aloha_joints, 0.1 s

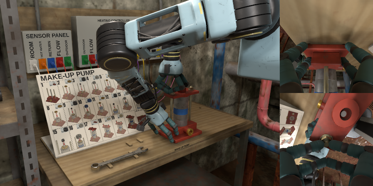R joints 76 17 -88 103 -103 91 71, 384 12 197, 0 0 -100, -97 -25 0, 7, tips 19 -11 109, 19 12 109, -19 4 106, -19 -5 107. L joints 75 31 -118 92 -73 32 31, 394 16 43, -12 -53 -84, 97 -23 0, 73, tips 19 45 131, 19 -45 131, -19 -38 132, -19 37 133. Torso joints 794. Base. Camera -110 757 464, 63 -73 -28, -76 -65 0
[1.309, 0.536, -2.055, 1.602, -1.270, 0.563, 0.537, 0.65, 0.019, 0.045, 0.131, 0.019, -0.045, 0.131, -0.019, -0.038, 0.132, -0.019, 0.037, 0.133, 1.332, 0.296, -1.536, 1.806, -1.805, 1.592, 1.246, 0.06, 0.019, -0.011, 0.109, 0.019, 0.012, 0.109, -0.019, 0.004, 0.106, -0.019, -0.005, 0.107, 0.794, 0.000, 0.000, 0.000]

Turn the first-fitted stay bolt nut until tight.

[1.309, 0.537, -2.054, 1.602, -1.268, 0.565, 0.536, 0.66, 0.019, 0.045, 0.131, 0.019, -0.045, 0.131, -0.019, -0.019, 0.130, -0.019, 0.018, 0.130, 1.323, 0.299, -1.530, 1.801, -1.808, 1.587, 1.307, 0.00, 0.019, 0.006, 0.093, 0.019, -0.012, 0.084, -0.019, -0.014, 0.087, -0.019, 0.013, 0.087, 0.794, 0.000, 0.000, 0.000]
